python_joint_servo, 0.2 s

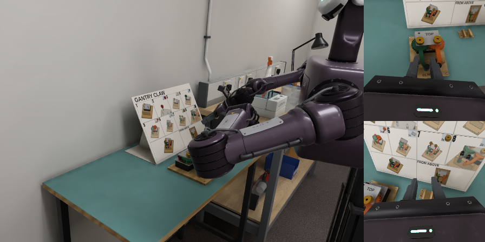R joints 119 97 -139 132 -25 -36 -81, 493 -326 149, 77 1 -64, 1 -100 0, 31. L joints 67 24 -90 124 -61 -67 -43, 411 -65 121, 66 -34 -66, -47 -88 -1, 24. Torso joints 738. Base. Camera 229 920 604, 27 -90 -35, -95 -31 6
right.servo_j([2.079, 1.693, -2.420, 2.297, -0.436, -0.623, -1.413])
right.gripper.move(0.031)
left.servo_j([1.168, 0.417, -1.576, 2.163, -1.067, -1.168, -0.748])
left.gripper.move(0.024)
torso.move(0.738)
base.move(0.000, 0.000, 0.000)

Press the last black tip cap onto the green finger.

right.servo_j([2.079, 1.690, -2.420, 2.299, -0.437, -0.626, -1.410])
left.servo_j([1.256, 0.611, -1.631, 2.242, -0.880, -1.062, -0.900])
left.gripper.move(0.047)
